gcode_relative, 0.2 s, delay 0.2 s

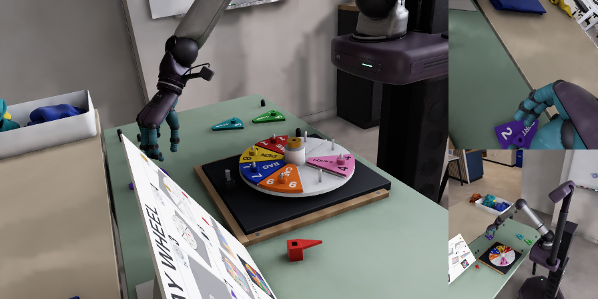R 672 33 78, 0 0 -100, 87 49 0, 30, tips 15 24 124, 24 69 125, 7 69 125, -10 40 66, -21 39 60. Base. Camera 758 813 448, -25 -86 -45, -93 34 -12

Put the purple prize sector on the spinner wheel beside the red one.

G91 G1 X1.2 Y-1.0 Z-1.3 A-0.1 B-0.3 C0.3 S30.0
